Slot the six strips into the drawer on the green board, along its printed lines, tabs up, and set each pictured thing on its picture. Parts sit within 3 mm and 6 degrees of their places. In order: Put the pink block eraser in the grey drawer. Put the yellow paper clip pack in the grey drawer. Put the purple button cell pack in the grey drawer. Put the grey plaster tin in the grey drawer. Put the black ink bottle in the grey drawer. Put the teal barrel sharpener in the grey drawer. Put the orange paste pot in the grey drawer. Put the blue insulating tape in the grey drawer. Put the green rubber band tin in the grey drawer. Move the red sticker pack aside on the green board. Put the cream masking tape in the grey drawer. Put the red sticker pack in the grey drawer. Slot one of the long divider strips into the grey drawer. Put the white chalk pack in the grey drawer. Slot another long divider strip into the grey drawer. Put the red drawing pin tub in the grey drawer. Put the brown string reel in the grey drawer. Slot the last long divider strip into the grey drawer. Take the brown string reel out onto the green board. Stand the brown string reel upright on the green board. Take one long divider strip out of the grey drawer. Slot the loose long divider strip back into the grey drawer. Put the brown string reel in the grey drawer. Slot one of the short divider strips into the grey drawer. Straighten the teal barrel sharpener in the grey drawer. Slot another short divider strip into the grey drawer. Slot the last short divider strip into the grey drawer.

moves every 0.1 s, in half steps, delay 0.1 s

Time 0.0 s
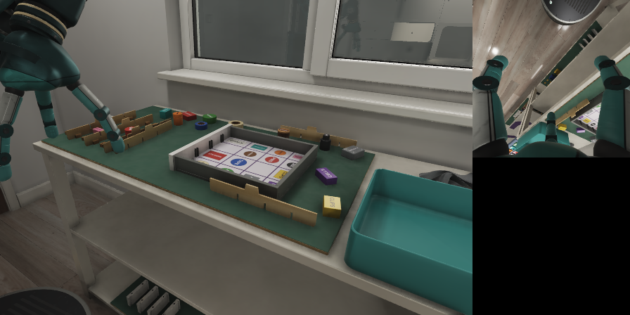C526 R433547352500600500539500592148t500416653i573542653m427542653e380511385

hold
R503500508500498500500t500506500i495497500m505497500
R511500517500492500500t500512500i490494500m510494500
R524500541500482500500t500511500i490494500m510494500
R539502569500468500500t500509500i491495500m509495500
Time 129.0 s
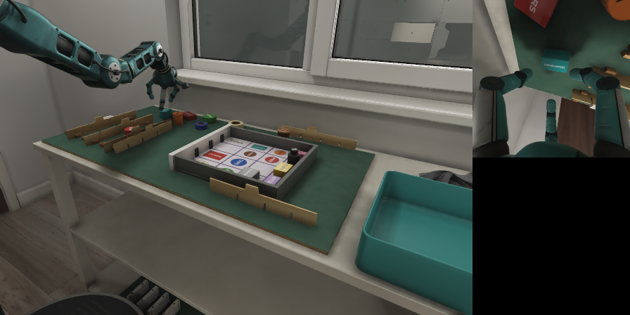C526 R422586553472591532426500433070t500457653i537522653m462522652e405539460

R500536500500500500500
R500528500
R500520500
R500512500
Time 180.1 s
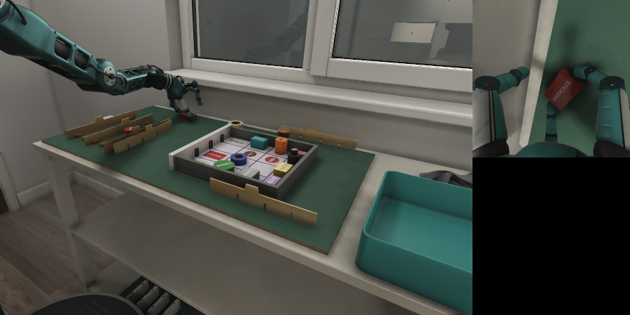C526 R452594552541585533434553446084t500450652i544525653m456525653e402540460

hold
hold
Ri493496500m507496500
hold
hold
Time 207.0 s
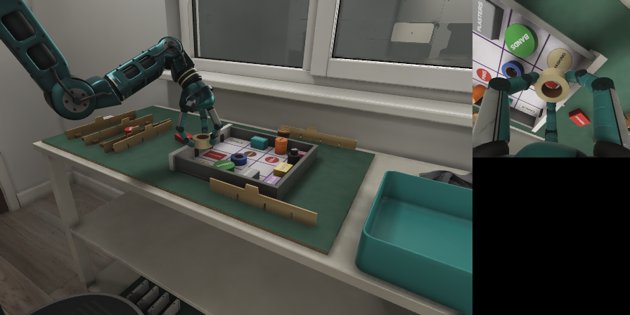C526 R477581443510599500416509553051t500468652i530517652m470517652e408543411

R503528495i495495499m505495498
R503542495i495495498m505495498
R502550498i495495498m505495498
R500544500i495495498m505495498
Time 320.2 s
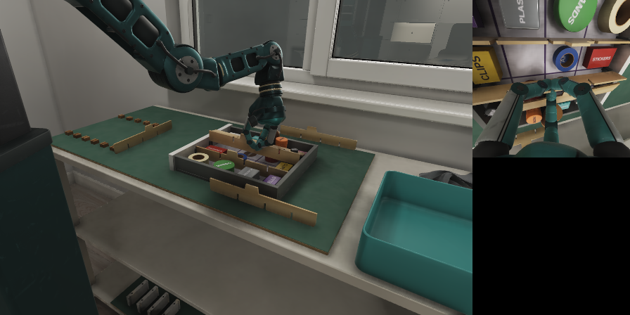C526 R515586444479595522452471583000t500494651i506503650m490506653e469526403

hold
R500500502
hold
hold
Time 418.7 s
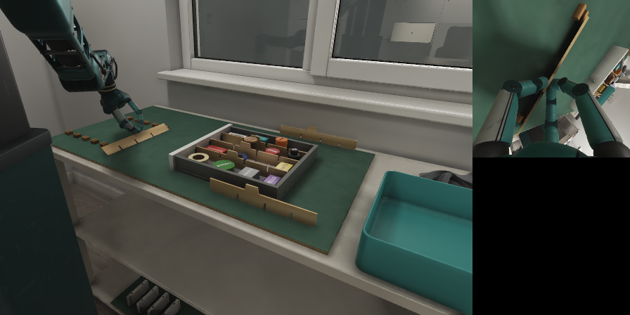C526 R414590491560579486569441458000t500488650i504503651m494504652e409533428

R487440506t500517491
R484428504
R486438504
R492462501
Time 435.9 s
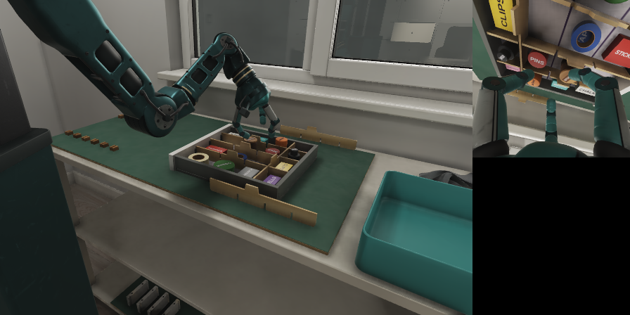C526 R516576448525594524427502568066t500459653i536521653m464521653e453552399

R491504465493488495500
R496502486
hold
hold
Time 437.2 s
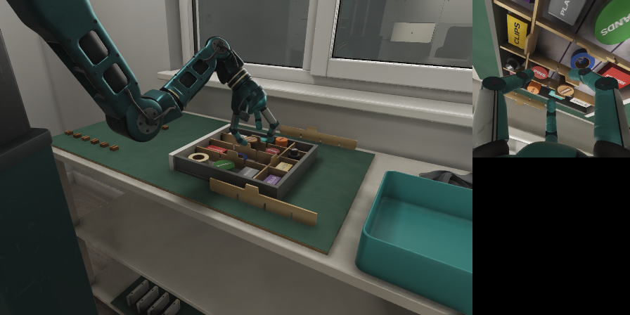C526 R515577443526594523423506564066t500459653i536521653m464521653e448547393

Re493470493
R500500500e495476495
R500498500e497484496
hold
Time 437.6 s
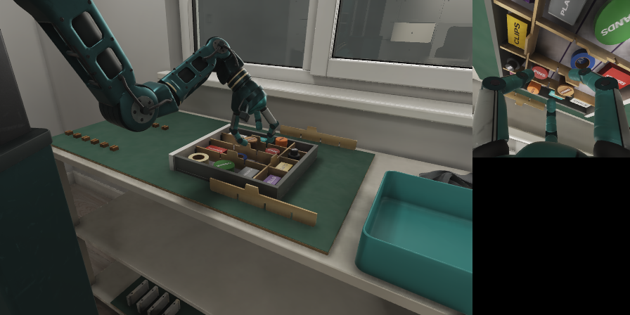C526 R515577443526594523423506564066t500459653i536521653m464521653e447542392

hold
hold
hold
R500498488498502500500t500502500i498499500m502499500
R502498471498506500500t500508500i493496500m506496500
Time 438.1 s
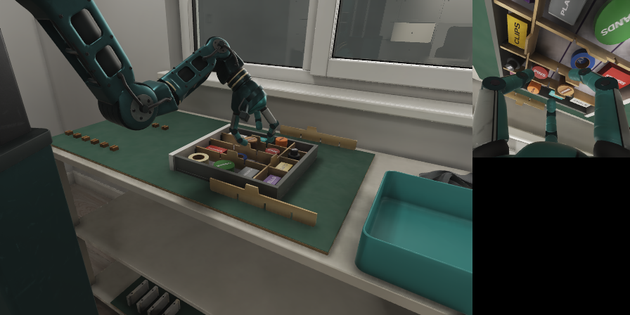C526 R515577443526594523423506564066t500459653i536521653m464521653e447542391

R503498439496514503500t500513500i489494500m510494500
R502496409497518505500t500513500i489494500m511494500
R498494391497522505500t500513500i489493500m511494500
R493492386495524505500t500506500i490494500m511494500
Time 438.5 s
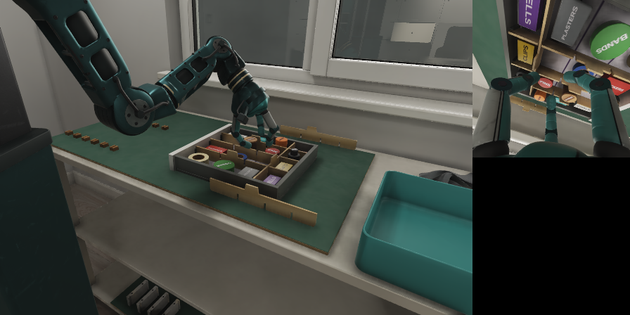C526 R516576429526595518430506571041t500473653i525515653m474515653e445545384

R487492385495526505500t500506500i494497500m505497500
R479492388495526505500i496497500m505497500
R472494393495526505500t500505498i495497497m504498498
R469494402495524507500t500501500i498499500m502499500
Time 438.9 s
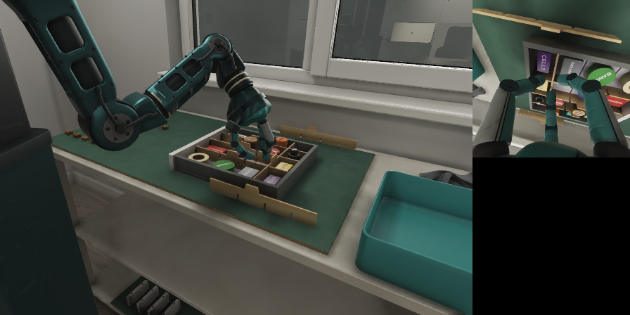C526 R513575405525596511443506582024t500480653i517510653m482510653e440547375

R475496427495520505500
R483498456496512503500i501501501
R493500483
hold
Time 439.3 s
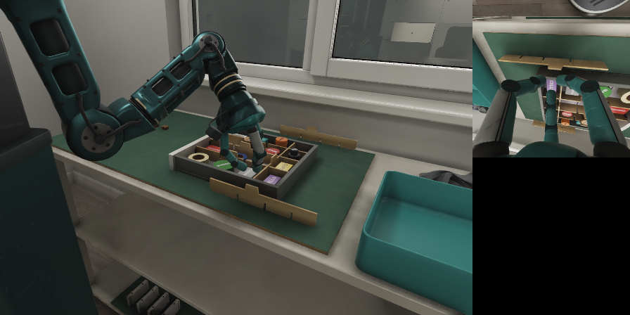C526 R508574392524597506453506588021t500481653i516509653m483510653e436548371

hold
R500506502498502500500
R500516502
R502532502500502502500
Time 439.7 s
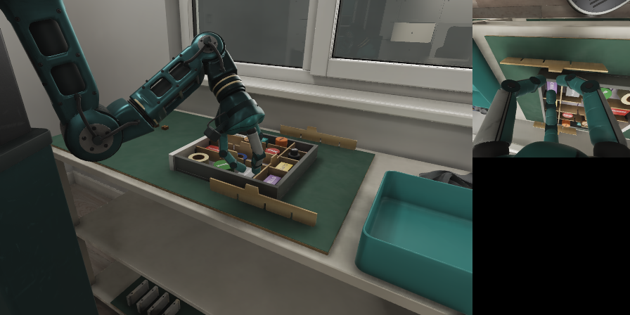C526 R508575392524597505454507589022t500481653i516509653m483510653e436548371

R502542502500502502500
R502546500
R500544500
R498538500
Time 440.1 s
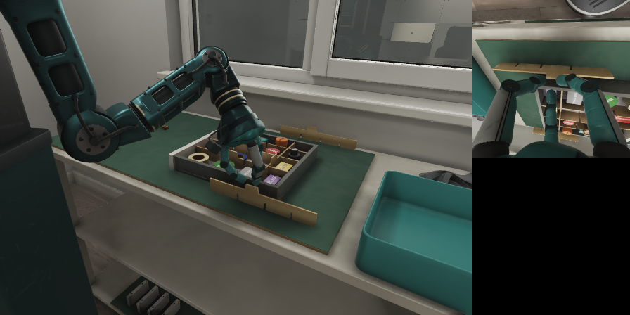C526 R509583392523597505455506589022t500481653i516509653m483510653e435549370

R498530500
R500520500
R500512500
hold
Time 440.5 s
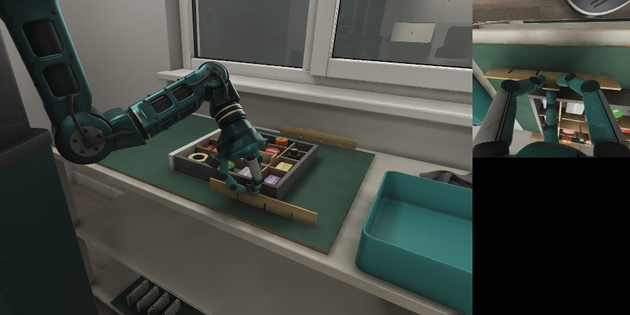C526 R508589392523597505455506589022t500481653i516509653m483510653e434549369

hold
hold
Rt500506500i495497500m505497500
hold
Rt500506500i495497500m505497500
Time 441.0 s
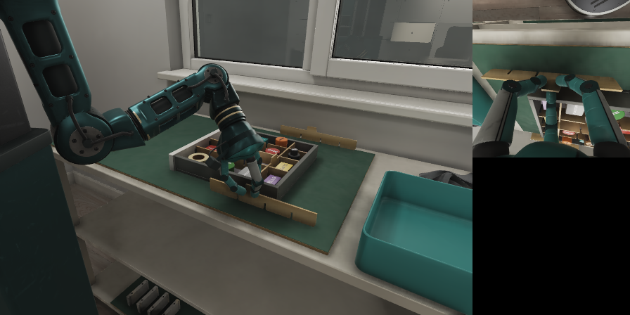C526 R508589392523597505455506589014t500485653i513508653m486508653e433549369

Rt500506500i495497500m505497500
Rt500506500i495497500m505497500
Rt500506499i494497499m501499499
Rt500500499i494496499
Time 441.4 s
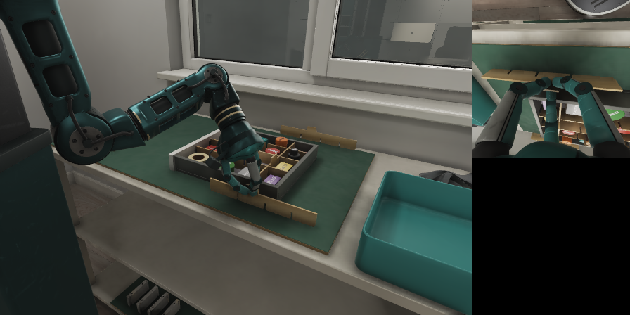C526 R508589392523597505455506589005t500491653i509505654m489507654e433549369

Rt500508495i490494493m513492492
Rt500516491i481489486m523487486
Rt500522487i475486479m529483479
R500498500
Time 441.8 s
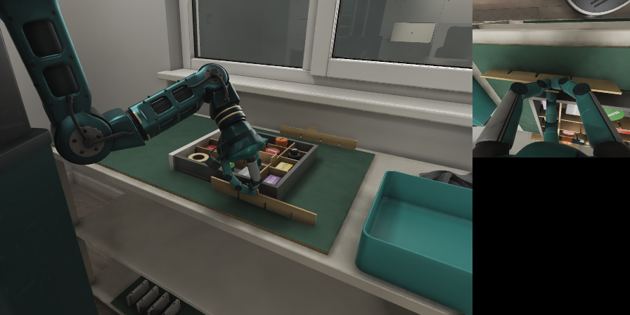C526 R508589392523597505455506589000t500493652i506503652m490506653e433549369

R500492500
R502480500
R502466500
R502446502
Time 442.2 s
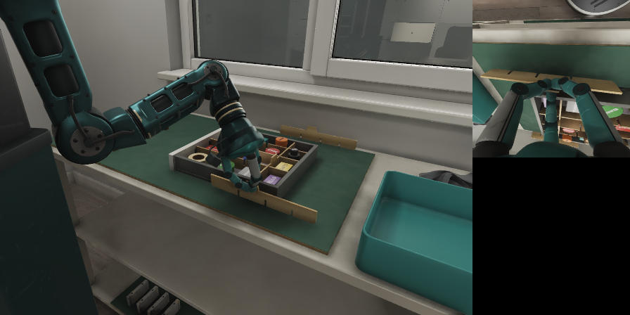C526 R509584392523597505455506589000t500494651i506503652m490506653e434549370

R503424504500496500500
R505426518496480501500
R512448539494456501500
R517474556490438501500
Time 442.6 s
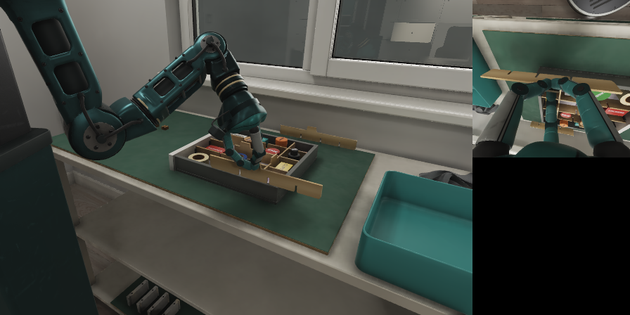C526 R510572396522597506442508581000t500494651i506503652m490506653e439548373

R516488564490432500500
R512496567492430499500
R510498567494430499500
R508498568494430499500
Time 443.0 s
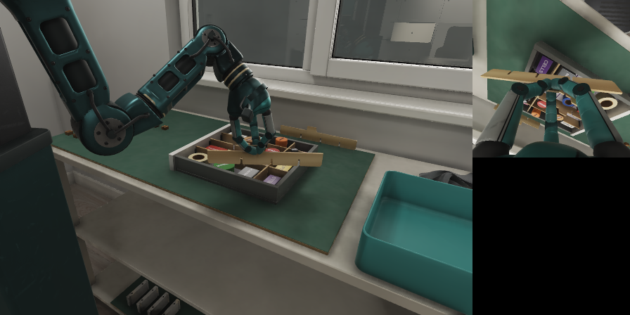C526 R512571409518598509411512544000t500494651i506503652m490506653e440547376

R506500568494430499500
R502500570494430499500
R501502573495430497500
R497506571495430497500
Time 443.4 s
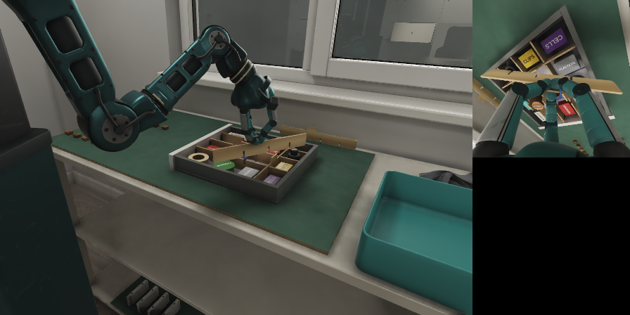C526 R513571424514598512401514495000t500494651i506503652m490506653e443546378

R494512570498432498500
R495514559498444498500
R496516541500462498500
R497512523500478500500
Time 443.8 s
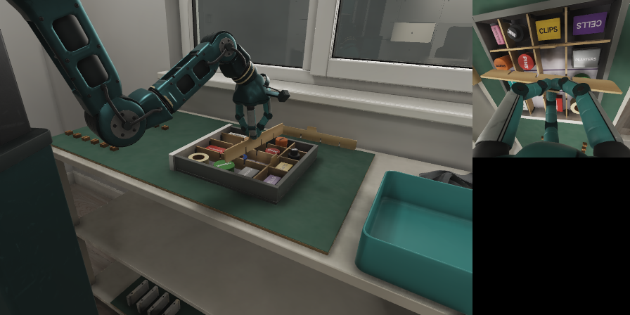C526 R512573436510599514411515457000t500494651i506503652m490506653e445545381

hold
hold
hold
hold
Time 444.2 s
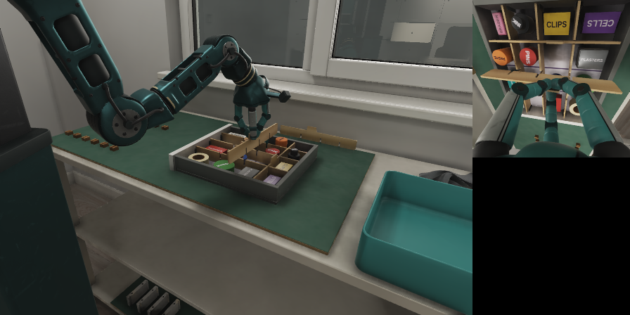C526 R512574437509599514413515454000t500494651i506503652m490506653e445545381

R500504500509498505500
R500508502516496510500
R500512502513496508500
R500514500
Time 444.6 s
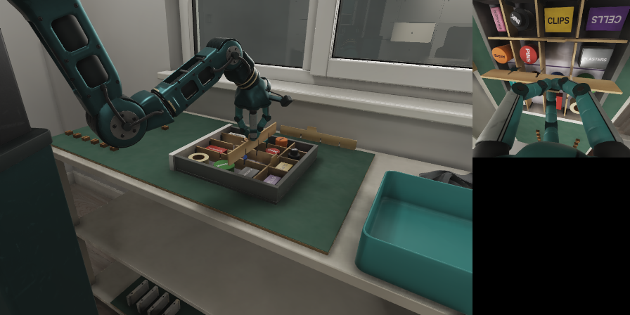C526 R512575437504598521413514453000t500494651i506503652m490506653e445546379

R498516500
R498516500
R498510498
R497504494
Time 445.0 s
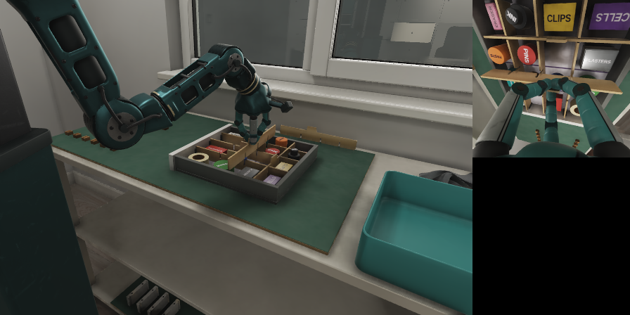C526 R511578437504598522413514453000t500494651i506503652m490506653e444546378

R499504496498500502500
R500506500
R501508504496500503500
R501512504
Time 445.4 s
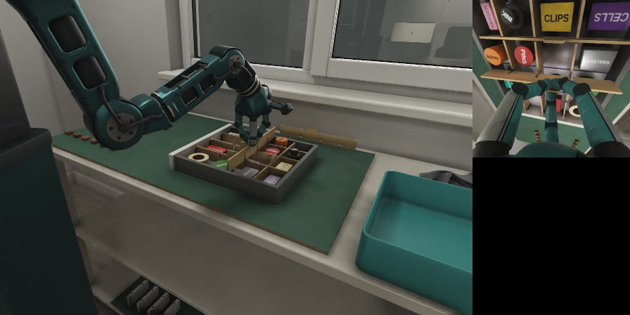C526 R511580437503598521413513453000t500494651i506503652m490506653e445546379

R502514502
R500518500
R500520500
R500520500
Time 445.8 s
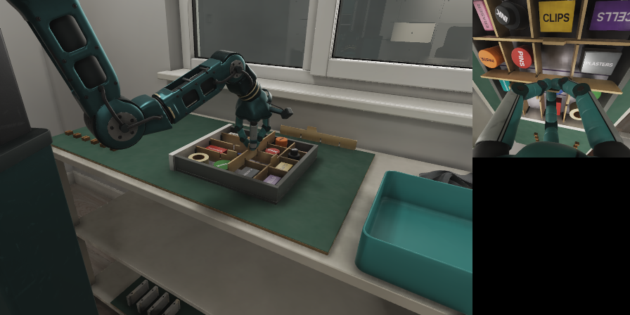C526 R512583437502598520413512453000t500494651i506503652m490506653e444546378

R500520500
R500520500
R500516500
R500512500
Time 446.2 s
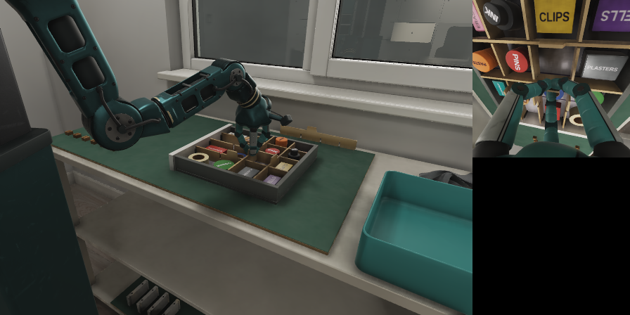C526 R512587437503598520413512453000t500494651i506503652m490506653e444546378

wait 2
Rt500519488
R500502500t500513492i483490487m521488486
Rt500500498i497498496m507496495
Rt500491501i507504501m497502500
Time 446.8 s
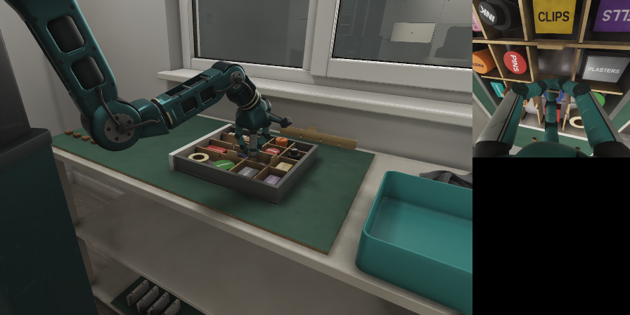C526 R512588437503598520413512453001t500493651i506504651m490506653e443546378

Rt500490501i509505501m496503500
Rt500490502i509505502m496502500
Rt500496501
Ri502501500
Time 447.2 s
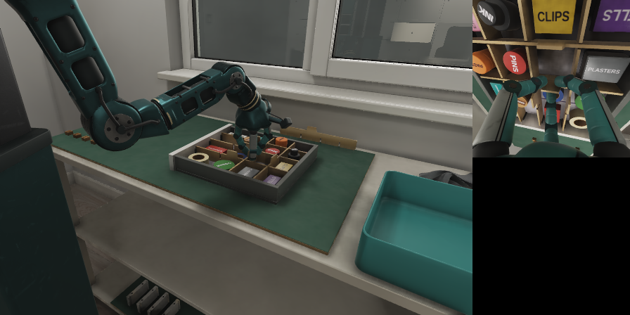C526 R512588437503598520413512453018t500482653i515509653m486508652e443546378

Rt500501500i499500500
R500494500
R500488502
R500474502m501500500
R500460502
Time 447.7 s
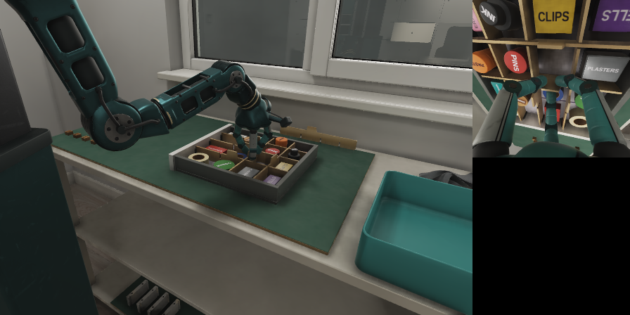C526 R512585437503598520413512453017t500483653i514508653m485509652e444546378

R507444507498504500500
R521440517498510500500
R544454540496520499500
R566474561494530499500
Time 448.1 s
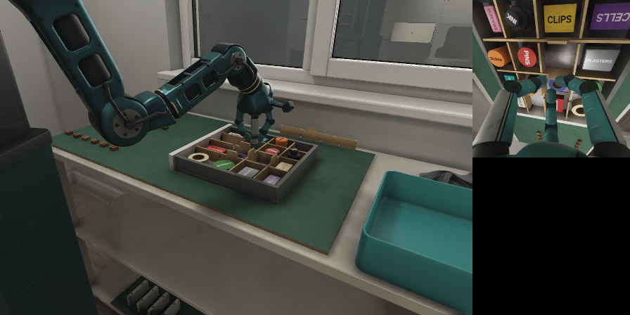C526 R514575440504598519411512457017t500483653i514508653m486508652e450543384

R577480571493534497500
R579480571495536497500
R575482566497534494500
R565486557497530494500
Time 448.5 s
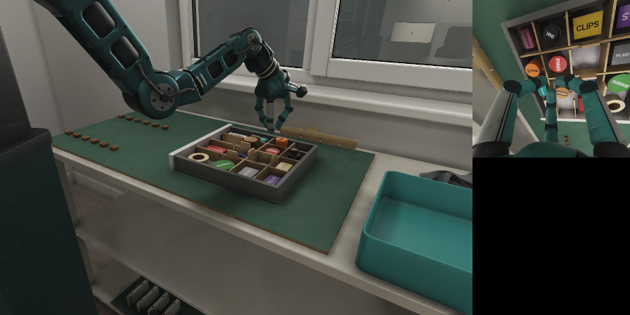C526 R530571454509599514403512479017t500483653i514508653m486508652e463532400

R547492542499522496500
R528496526500514498500
R512500510
R503500504
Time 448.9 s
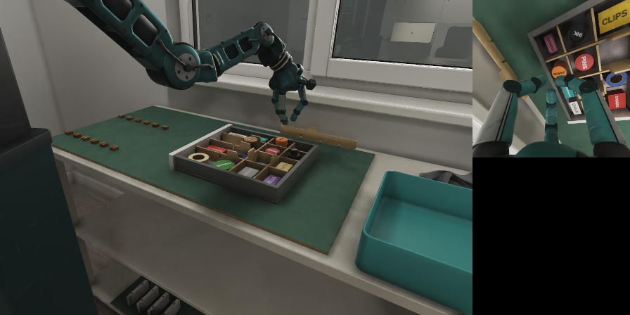C526 R539570461512599511401513492017t500483653i514508653m486508652e468524407

hold
hold
hold
hold
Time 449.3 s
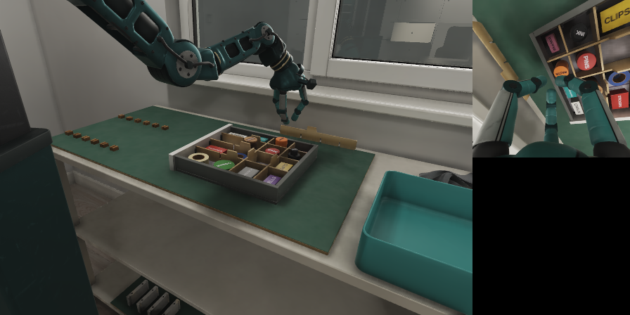C526 R539570461513599511401514492017t500483653i514508653m486508652e468524407

hold
R500498500
Re500510502
Re502518502
Re502522502
Re503520504
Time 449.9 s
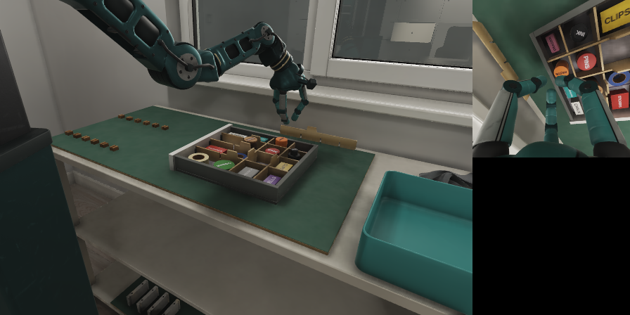C526 R539570461513599511401514492017t500483653i514508653m486508652e468527407

Re503522504
R500498500e505526505
Re505528505
Re505530507
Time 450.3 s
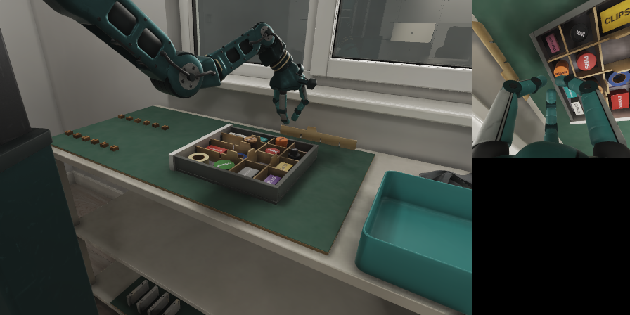C526 R539570461513599511401514492017t500483653i514508653m486508652e469532408

Re507532507
Re507532509
Re507532509
Re509530509
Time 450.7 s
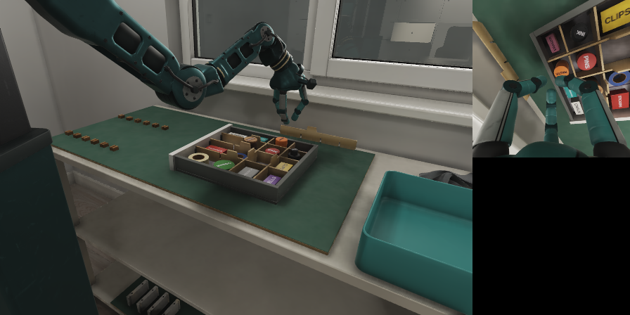C526 R539570461513599511401514492017t500483653i514508653m486508652e471539410

Re509530509
Re510528511
Re510528511
Re510528511
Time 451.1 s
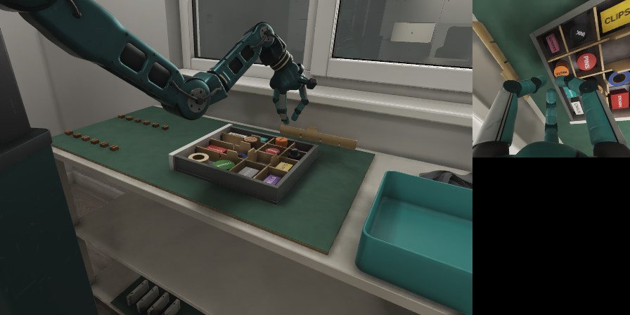C526 R539570461513599511401514492017t500483653i514508653m486508652e472545412

Re510526511
Re510524511
Re510524511
R500500500e510522511
